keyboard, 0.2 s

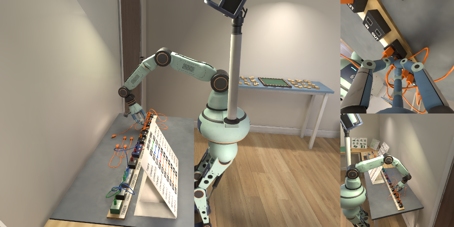R -155 777 1552, 48 87 -13, -24 28 93, 4, tips 0 -15 146, 1 0 143, -11 9 146. Base. Camera 843, 2 41 91, 100 -4 0

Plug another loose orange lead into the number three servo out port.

> x4
